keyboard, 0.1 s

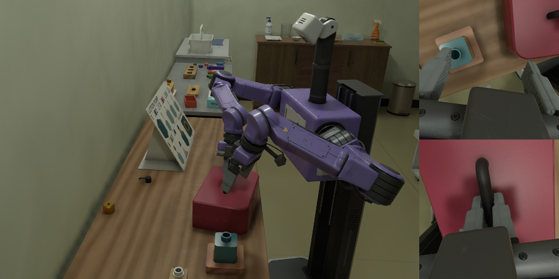R 87 702 1281, -7 96 -28, -97 0 26, 14. L 92 594 1070, -29 94 19, 54 0 84, 94. Base. Camera 1617, 1 40 92, 100 -3 0

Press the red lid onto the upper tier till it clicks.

R> f2 x14
